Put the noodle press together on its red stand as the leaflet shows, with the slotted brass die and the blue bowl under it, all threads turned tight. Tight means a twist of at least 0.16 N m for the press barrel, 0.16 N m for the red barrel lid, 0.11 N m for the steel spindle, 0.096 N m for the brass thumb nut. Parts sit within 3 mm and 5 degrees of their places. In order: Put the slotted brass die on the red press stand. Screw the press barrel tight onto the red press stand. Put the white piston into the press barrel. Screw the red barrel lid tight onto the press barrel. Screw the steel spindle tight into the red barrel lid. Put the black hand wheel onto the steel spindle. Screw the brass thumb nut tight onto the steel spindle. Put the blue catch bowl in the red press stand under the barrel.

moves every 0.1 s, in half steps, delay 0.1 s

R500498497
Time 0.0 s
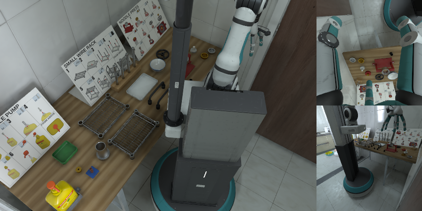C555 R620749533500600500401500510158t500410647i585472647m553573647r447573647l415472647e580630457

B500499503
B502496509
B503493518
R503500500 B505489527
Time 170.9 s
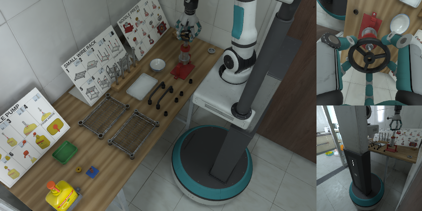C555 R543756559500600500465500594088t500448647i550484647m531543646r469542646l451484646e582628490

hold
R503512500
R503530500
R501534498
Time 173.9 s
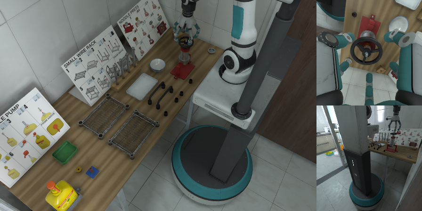C555 R540756555500600500466500594101t500441647i556482647m534548647r466547647l444482647e581628490

R478486482
hold
R501498498
hold
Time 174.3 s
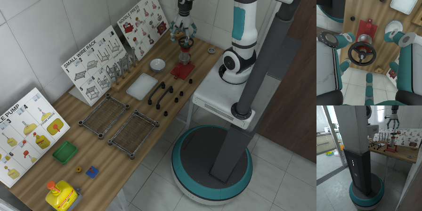C555 R536753552500600500466500594101t500441647i556482647m534548647r466547647l444482647e581628487

hold
B499504500
B497513500
B495524500
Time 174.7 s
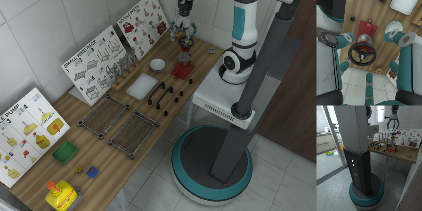C555 R535753552500600500466500594101t500441647i556482647m534548647r466547647l444482647e581628486

B493534500
B491543500
B490549500
B490552500
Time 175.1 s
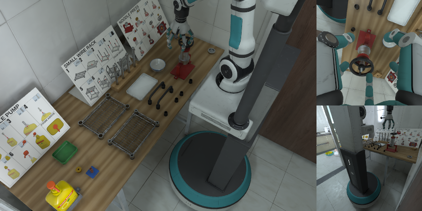C555 R529753536500600500466500594101t500441647i556482647m534548647r466547647l444482647e576628473

B490552500
B490550499
B490546499
B492539500
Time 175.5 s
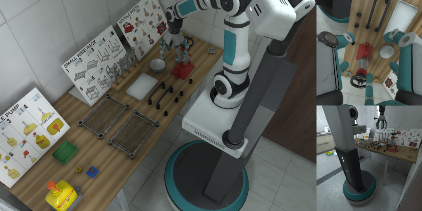C555 R520753515500600500466500594101t500441647i556482647m534548647r466547647l444482647e567628452

B494529500
B496518500
B498508500
hold
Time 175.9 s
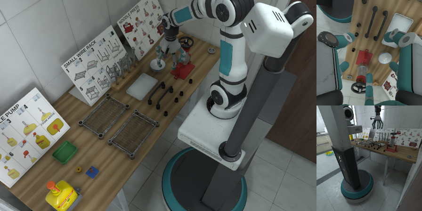C555 R516753504500600500466500594101t500441647i556482647m534548647r466547647l444482647e562628439

hold
hold
hold
hold
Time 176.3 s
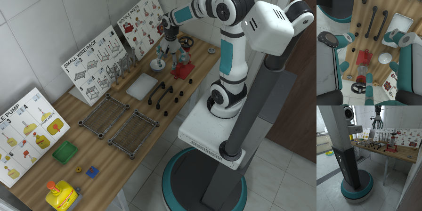C555 R516753505500600500466500594101t500441647i556482647m534548647r466547647l444482647e562628439

hold
hold
R484508482500492500500t500503500i497501500m498497500r502497500l503501500
R463518460500484500500t500507500i493502500m496494500r504494500l507502500
R441528439500476500500t500510500i490503500m495492500r506492500l510503500
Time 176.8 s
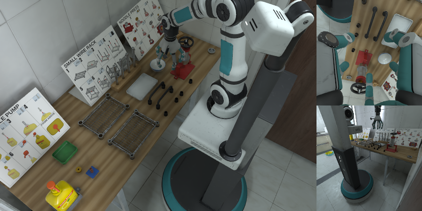C555 R515754503500600500464500593100t500442647i556482647m534548647r466547647l445482647e561628439

R427534425502470501500t500511500i489503500m494491500r506491500l511504500
R422538416499468502500t500511500i489504500m493491500r507490500l511504500
R418540413499466502500t500511500i489504500m493490500r507490500l511504500
R417540415499466502500t500511500i489504500m493490500r507490500l511503500
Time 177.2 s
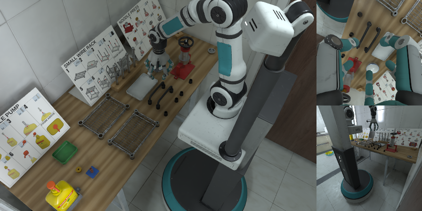C555 R500761488500600500445500584076t500455647i544485647m527538647r473537647l456486647e555629438

R416540414499466502500t500511500i489503500m493490500r506491500l511503500
R416540414499466502500t500506500i495502500m497496500r503496500l505502500
R417540415499464502500t500502500i498501500m499498500
R417540415499464502500t500504498i494502498m496495498r504495498l506502498
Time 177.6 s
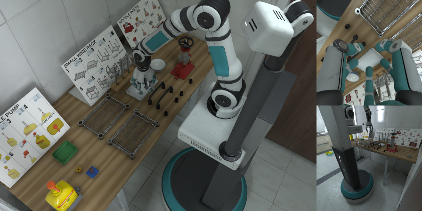C555 R481770469501600500426500567050t500468647i532489647m520527647r480527647l468490647e542632438

R417540415497466503500t500501500i498500500m499498500r501499500l502500500
R417538415497466503500t500502499i497501499m498497499r502498499l503501499
R417538415499466502500t500505499i494502498m496495498r504495498l506502498
R417540412500466503500t500499500i500500501m500501500r499500500l499500500
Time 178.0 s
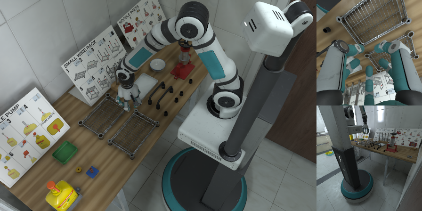C555 R463779450501600500411501545045t500470646i530490646m518525646r482525646l471491646e527639434

R416540414499466502500t500498501i502499501m501502501l498499501
R417538415499464502500i503499501
R417540415499464502500r499502501
R417540415499466502500
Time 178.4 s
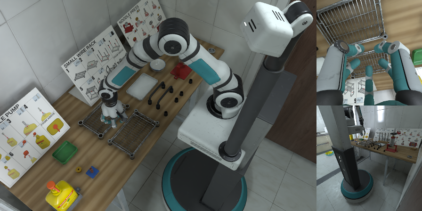C555 R445788431501600501402501521045t500469646i529490647m518525646r482524646l471491646e512649426

R417538415499466502500
R417538415497466503500
R417538415497466503500
R417540415499466502500
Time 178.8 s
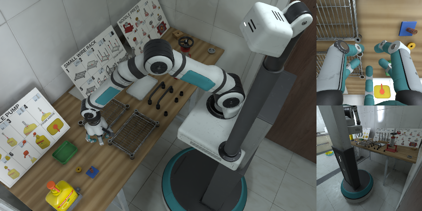C555 R426797411501600500400501495046t500469647i529490646m518525647r482525647l471490646e500664417

R419540416500466503500
R423538420500468503500
R430534425499472502500
R445532440499482502500
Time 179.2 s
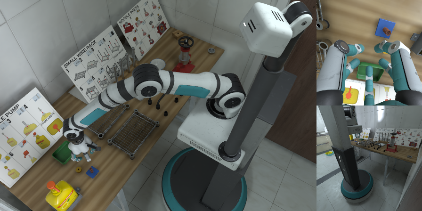C555 R408806393501600501405501470046t500469647i529490646m518525647r482525647l471490646e491685407

R463528457499492502500
R482516478
hold
hold
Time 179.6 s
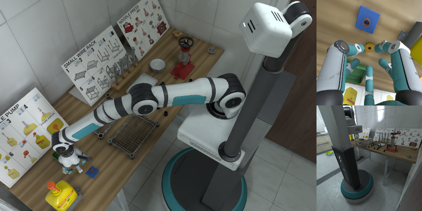C555 R399813383501600500408501462046t500469647i529490646m518525647r482525647l471490646e487702403

hold
hold
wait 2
R502496501
hold
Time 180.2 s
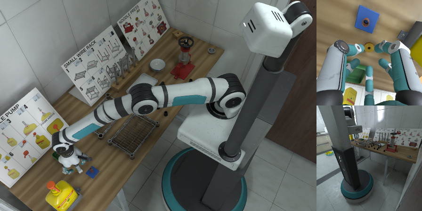C555 R399813383500600500408500462046t500469647i529490646m518525647r482525647l471490646e487702403

hold
hold
R504518501500498500500
R506540499
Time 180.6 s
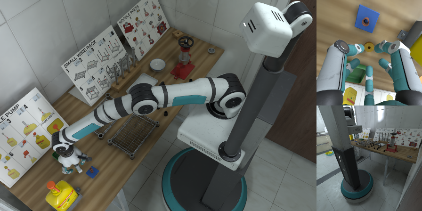C555 R399813383500600500408500462046t500469647i529490646m518525647r482525647l471490646e487702403

R504554501
R502550501
R503540503
R503526500
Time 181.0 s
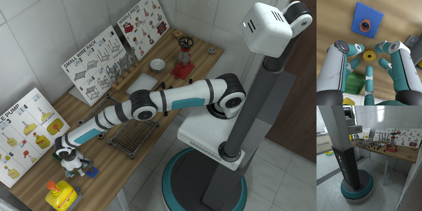C555 R399824383501600500408501461046t500469647i529490646m518525647r482525647l471490646e487711403

R503512500
hold
R504498501
hold
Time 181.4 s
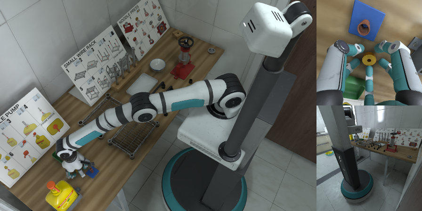C555 R399827383500600500408500461046t500469647i529490646m518525647r482525647l471490646e487715403

Rt500502500i499500500m499499500r501499500l501501500
Rt500505500i496501500m497496500r503496500l504502500
Rt500505500
Rt500505500i496502500m497496500r503496500l505501500
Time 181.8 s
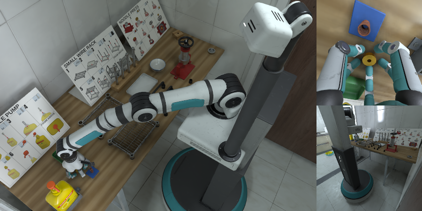C555 R399827383500600500408500461040t500472647i528491647m516523647r483523647l473491647e487715403

Rt500505500i495502500m497496500r503496500l505501500
Rt500505500m497496500r503496500l505501500
Rt500505500i495501500m497496500r503496500l505502500
Rt500505500i495501500m497495500r503496500l505502500
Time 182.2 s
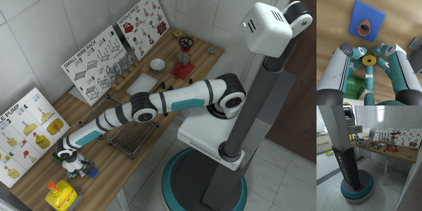C555 R399827383500600500408500461029t500478647i523493647m513518647r486519647l478493647e487715403

Rt500500499i495502500m497495500r500499500l505502500
Ri495502500m500499500l501500500
Rt500505498i496502498m497496497r504495497l505502497
Rt500509497i492503495m494492495r507491495l509503495
R502492501t500511496i488504493m492488493r509488493l513504493
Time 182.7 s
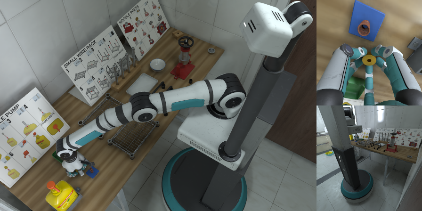C555 R399827383500600500408500461026t500479646i519494648m512517647r487518647l480494647e487715403

R503468503
R507440508m492489493
R519428534500496503500
R534432563500492500500
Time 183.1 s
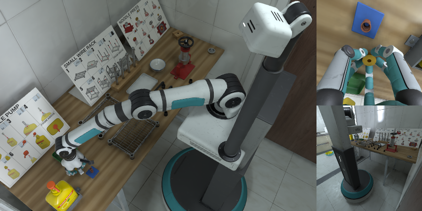C555 R400821383500600500408500461024t500481647i519493647m512516647r488517647l481494647e487708403

R551438580500488500500
R566444584500484500500
R578448589501482498500
R582452592501480498500
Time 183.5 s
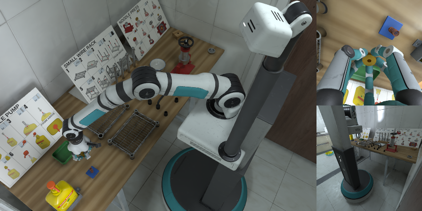C555 R409808399499600500412499453024t500481647i519493647m511516647r488517647l481494647e491683411

R584458594501480498500
R584460596501480498500
R584462596501480498500
R584464596500480497500
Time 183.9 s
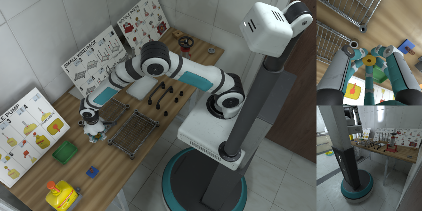C555 R427799420499600500420499440024t500481647i519493647m511516647r488517647l481494647e500664421

R584464596500480497500
R584464596501480498500
R584462596501480498500
R584462596501480498500
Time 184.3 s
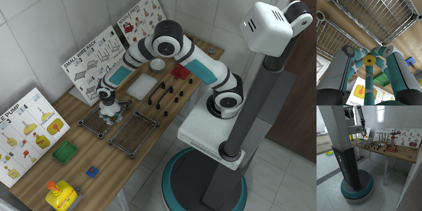C555 R445791441500600500430499429024t500481647i519493647m511516647r488517647l481494647e511651431

R584464596501480498500
R584464596500480500500i489505493l513502493
R584464596500480500500
R584464596501480498500
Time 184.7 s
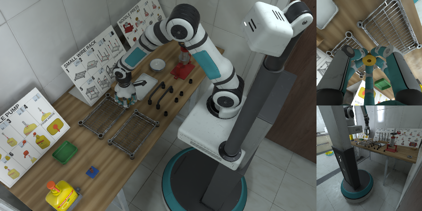C555 R463784462499600499441499419024t500481647i518493646m511516647r488517647l481494647e524642440

R583464598501480498500
R583462598501480498500
R584462599501480498500
R586464598501480498500
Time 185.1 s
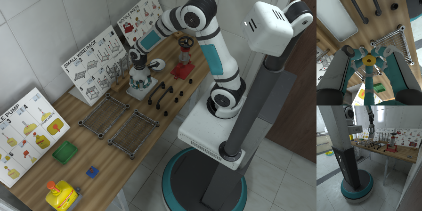C555 R480776483499600499454499411024t500481647i519494646m511516647r488517647l481494647e537637446

R583464598501480498500
R583462598501480498500
R584464599503480500500
R584464599503480500500
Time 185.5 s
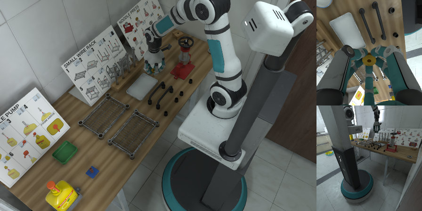C555 R498769504499600499468499405024t500481647i519494646m511516647r488517647l481494647e547634451

R583462598501480498500
R583462598501480498500
R584464599501478498500
R584464599501478498500
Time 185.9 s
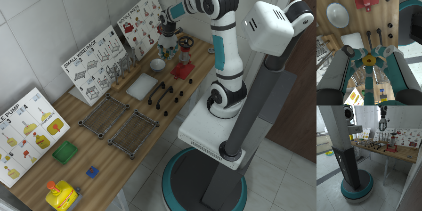C555 R516761525499600500483500401024t500481647i519494646m511516647r487517647l481494647e555634456

R582464595501480498500
R579466590501482498500
R568470575501484498500i490505494l513504493
R551476557501488498500
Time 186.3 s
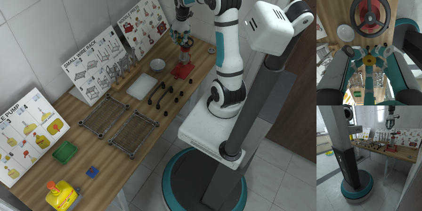C555 R533754546499600500499500400024t500481647i519494646m511516647r487517647l481494647e560637464

R530486532501494498500
R511492512
hold
R500498497
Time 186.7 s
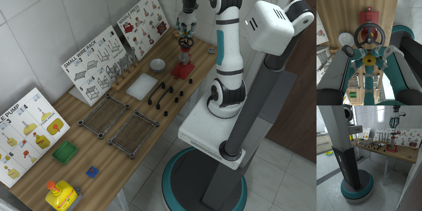C555 R541751555500600500504500400024t500481647i519494646m511516647r488517647l481494647e562639468

hold
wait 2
R501498496
hold
hold
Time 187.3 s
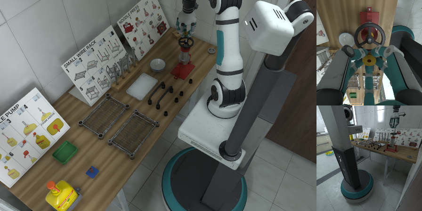C555 R541751555500600500504500400024t500481647i519494646m511516647r488517647l481494647e562639468

R503502500
R508516506
R513532516
R515538517
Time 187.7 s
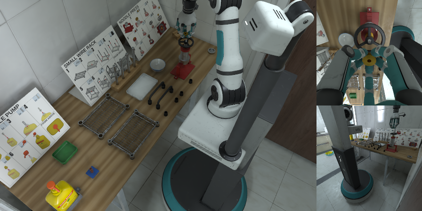C555 R541752555500600500504500400024t500481647i519494646m511516647r488517647l481494647e562640469

R513538516
R507530508
R503524500502498501500
R503518497
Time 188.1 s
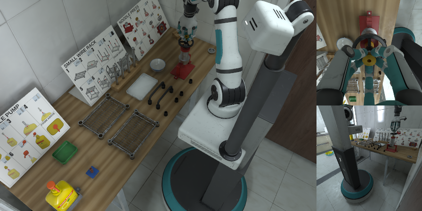C555 R543761559500600500504500400024t500481647i519494646m511516647r488517647l481494647e562644475

R503516497
hold
Rt499509496i490504495m492489493r509489493
hold
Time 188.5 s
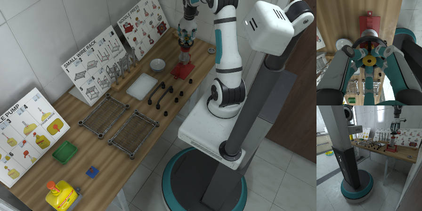C555 R543764559500600500505500400024t500481647i519494646m511516647r488517647l481494646e562645476

hold
R500500497500534500500
R501500498500568500500
R501500498500590500500
R501500498500600500500
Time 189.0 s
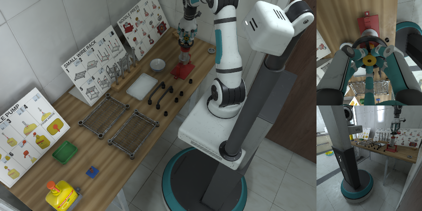C555 R543764559500600501481500402024t500481647i519493646m512516647r488517647l482495646e562644476

R500500497500604500500
R500500497499606502500
R500500497499608502500
R500500497500606500500t499508496i490505495m490490493l513502494
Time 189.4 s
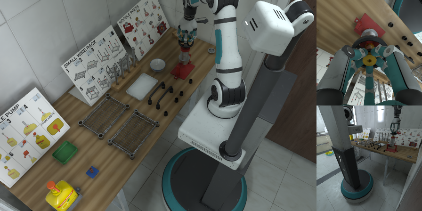C555 R543764559500600501418500442024t500481647i519493646m512516647r488517647l482495646e562644476

R500500497500606500500
R500500497499606502500
R500500497499606502500
R500500497500606500500
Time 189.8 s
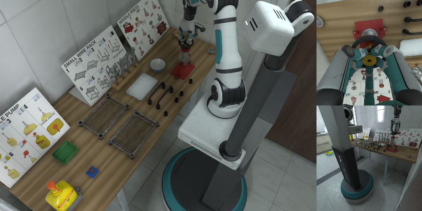C555 R543764559500600500402500518024t500481647i519493646m512516647r488517647l482494647e562644476

R500500497500606500500
R500500497499606502500
R500500497499606502500
R500500497500606500500
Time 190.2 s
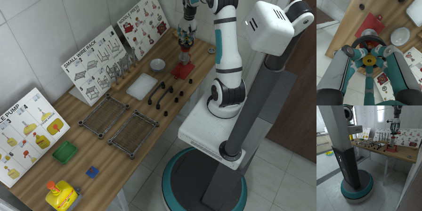C555 R543764559500600500443500582024t500481647i519493646m511516647r488517647l482494647e561645476

R498500499500606500500
R498500499502606501500
R500500497502606501500
R500500497500606500500
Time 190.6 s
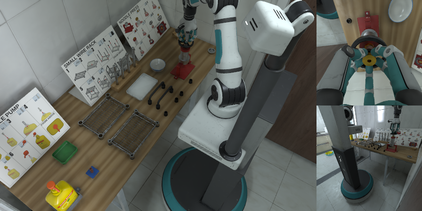C555 R543764559500600500519500598024t500481647i519493646m511516647r488517647l482494647e561645476

R500500500500606500500t499508496i490506495r508489494l513502493
R500500500500606500500
R501498498502604501500
R501500498502604501500
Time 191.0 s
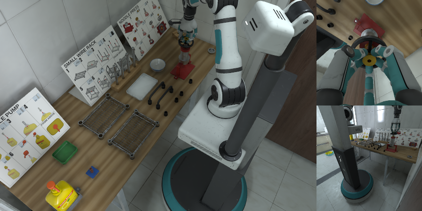C555 R543764559500600500583500555024t500481647i519494646m511516647r488517647l482494647e561645476

R501500498500604500500
R501498498500606500500
R501498498500606500500
R501500498500604500500
